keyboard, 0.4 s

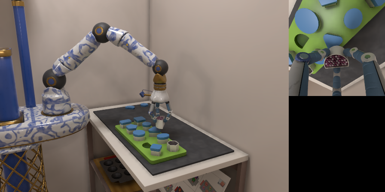R 73 429 1136, 0 100 0, 78 0 62, 37, tips 0 -26 146, 22 13 146, -24 14 146. Base. Camera 542, 0 27 96, 100 0 0

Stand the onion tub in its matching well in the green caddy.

> a46 s84 q28 x15
